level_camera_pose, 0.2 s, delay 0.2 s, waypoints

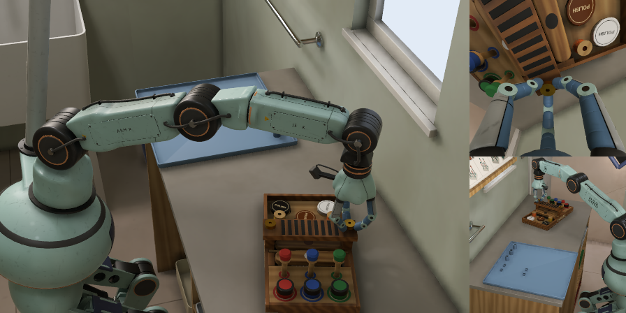R 258 1083 1152, -1 100 -1, 81 1 58, 20, tips 0 -17 147, 16 8 146, -15 10 146. Base. Camera 1189, 0 61 79, 100 0 0
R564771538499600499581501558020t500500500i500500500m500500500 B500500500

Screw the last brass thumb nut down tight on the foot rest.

R565771538499600499597500477006t500509496i489496495m509491494
